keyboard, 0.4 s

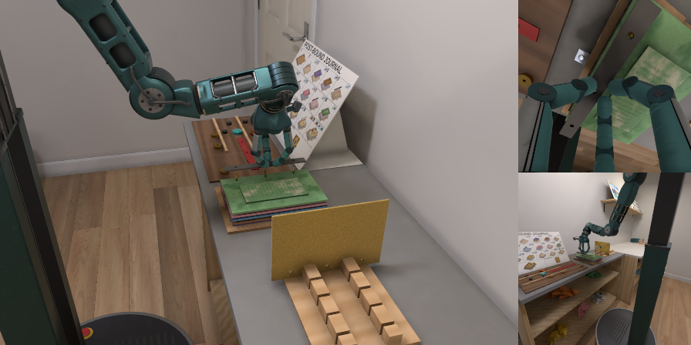R 26 535 1005, -1 100 2, 24 2 -97, 15, tips 0 -19 152, 12 7 150, -12 7 150. Base. Camera 630, 0 49 87, 100 0 0

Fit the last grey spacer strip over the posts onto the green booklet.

> f4 s3 x15
